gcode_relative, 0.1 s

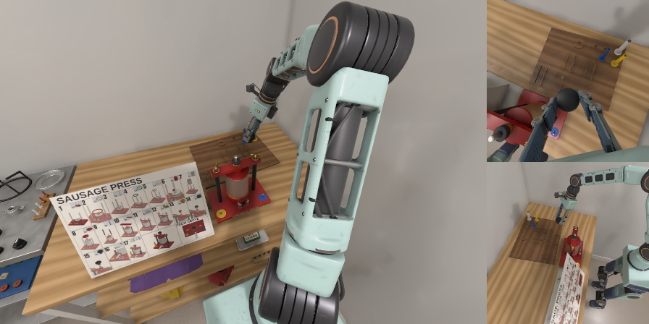R 584 -153 248, 26 20 -94, 62 -79 1, 49. Base. Camera -4 106 709, 67 -25 -70, -36 -93 0

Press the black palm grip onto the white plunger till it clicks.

G91 G1 X-11.7 Y10.5 Z10.2 A-0.1 B0.0 C4.1 S41.1
